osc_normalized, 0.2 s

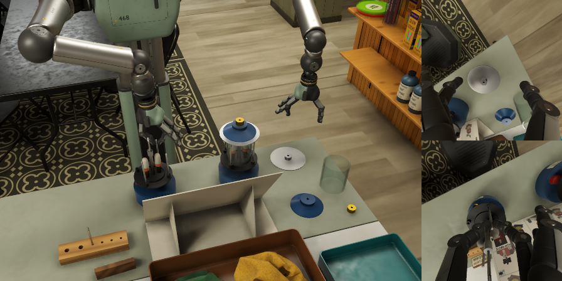R 423 -24 209, 4 8 -100, 34 94 9, 1, tips 0 -11 145, 23 82 143, 0 8 146, -23 84 142. L 377 560 159, 1 0 -100, 62 78 1, 106, tips 0 63 145, 23 -102 129, 0 -61 147, -23 -101 131. Base. Camera 1596 -135 1146, -75 20 -63, 27 96 -2

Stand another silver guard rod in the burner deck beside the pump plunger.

[0.002, 0.000, -0.022, 0.000, 0.000, 0.000, 1.00, 0.000, 0.000, 0.000, 0.000, 0.000, 0.000, 0.000, 0.000, 0.000, 0.000, 0.000, 0.000, 0.000, 0.000, 0.000, 0.000, 0.000, 0.000, -0.68, 0.000, 0.000, 0.000, 0.000, 0.000, 0.000, 0.000, 0.000, 0.000, 0.000, 0.000, 0.000, 0.000, 0.000, 0.000]
